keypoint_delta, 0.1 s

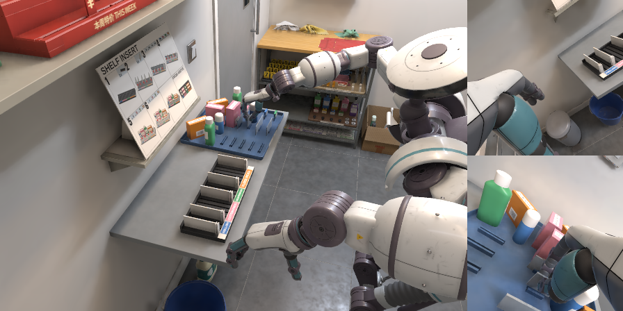R 77 908 1498, -14 99 5, -93 -14 35, 0, tips 21 50 152, 29 67 154, 5 68 154. L 74 710 512, 0 100 0, 95 0 -33, 119, tips 22 14 152, 30 -130 154, 6 -130 154. Base. Camera 972, 0 61 80, 100 0 0

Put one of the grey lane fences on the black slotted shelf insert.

R494478469t503521492i500486494m500493496 L500500500 B500500500
